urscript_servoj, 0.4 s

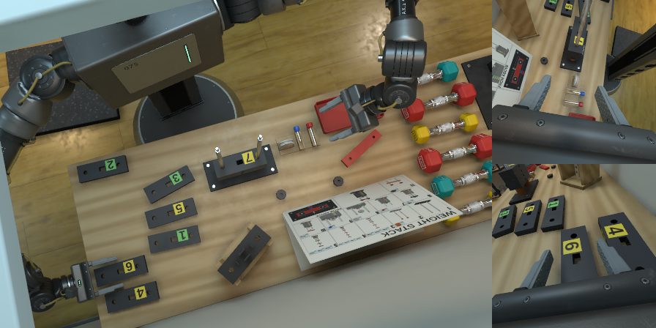R joints 73 60 -108 68 -16 63 -135, 544 -387 39, 14 90 -41, 99 -15 0, 72. L joints 133 65 -124 106 -63 52 -136, 444 343 286, -10 -64 -76, -99 15 0, 72. Torso joints 697. Base. Camera 620 11 1311, -16 8 -98, 42 91 0
servoj([1.2718, 1.0557, -1.8850, 1.1896, -0.2849, 1.0962, -2.3617]) # right
rq_move(88) # right
servoj([2.3228, 1.1278, -2.1617, 1.8447, -1.1057, 0.8998, -2.3777]) # left
rq_move(88) # left
set_torso([0.697])
set_base([0.000, 0.000, 0.0000])

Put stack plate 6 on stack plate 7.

servoj([1.2146, 1.0213, -1.8762, 1.1274, -0.2487, 1.1161, -2.3716]) # right
rq_move(87) # right
servoj([2.3234, 1.1289, -2.1619, 1.8454, -1.1064, 0.8998, -2.3782]) # left
set_base([0.000, 0.000, -0.0001])
